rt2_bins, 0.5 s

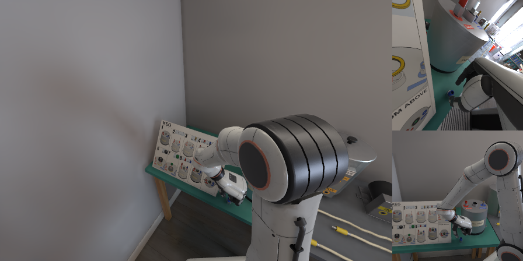R 430 -29 68, 1 0 -100, -20 -98 0, 24, tips 21 34 177, 22 98 178, 9 62 105, -14 57 94, -30 55 84. Base. Camera 27 154 787, 79 -3 -61, -4 -100 0

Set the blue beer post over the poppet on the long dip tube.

0 127 128 103 128 128 128 210 128 128 128 128 128 128 128 128 128 128 128 128 128 128 128 128 128 128
